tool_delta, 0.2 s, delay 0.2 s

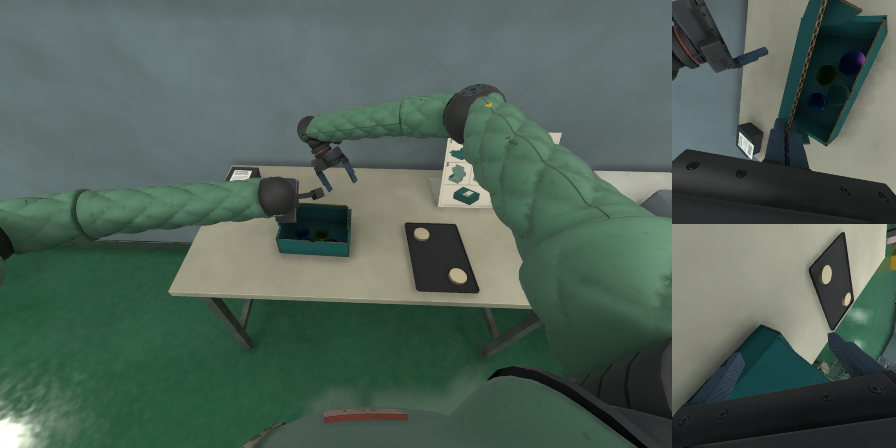R 20 605 725, 50 78 -38, 72 -62 -32, 110. L -120 536 554, 4 74 67, -5 67 -74, 2. Base. Head -12 48. Camera 1552, 0 75 66, 100 0 0

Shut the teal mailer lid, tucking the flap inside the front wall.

R443428484501502499501 L500500500500500500498 B500500500
